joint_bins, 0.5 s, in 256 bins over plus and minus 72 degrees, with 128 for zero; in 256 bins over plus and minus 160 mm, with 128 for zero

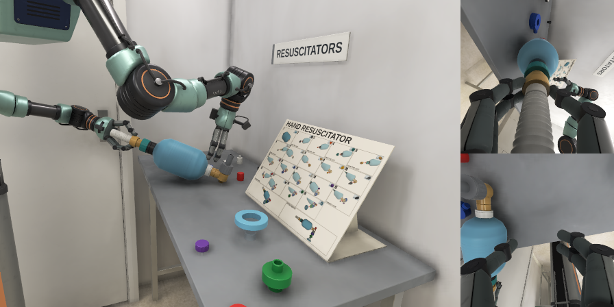R joints 8 27 93 45 -107 140, 427 -325 167, -12 29 -95, -71 -70 -12, 60, tips 0 -39 146, 12 38 147, -12 38 146. L joints -25 0 101 76 -60 96, 367 40 153, 44 -84 -32, 32 -19 93, 32, tips 0 24 145, 12 -25 146, -12 -24 145. Torso joints 937. Base. Camera -233 -920 396, 76 60 -25, 63 -78 4

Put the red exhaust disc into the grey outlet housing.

128 128 128 128 128 128 255 128 101 127 128 155 127 128 154 127 128 128 128 128 128 128 34 128 128 128 128 128 128 128 128 128 128 128 128 128
